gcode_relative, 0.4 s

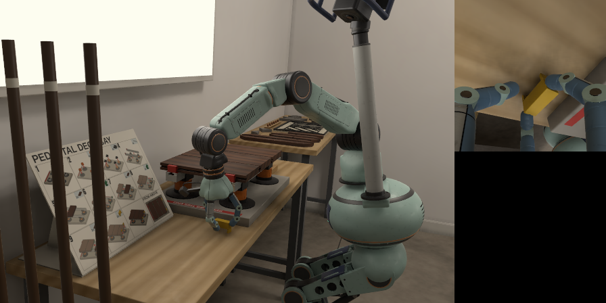R 292 511 30, -11 -16 -98, -6 -98 17, 44, tips 0 -24 143, 31 12 145, -31 12 145. Base. Camera -100 1584 499, 33 -92 -22, -94 -34 5

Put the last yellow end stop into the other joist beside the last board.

G91 G1 X0.0 Y0.0 Z0.0 A0.0 B0.0 C0.0 S66.5
M100 (thumb) 0.0 -16.3 2.4
M100 (index) 20.8 11.2 5.4
M100 (middle) -20.1 10.9 4.6
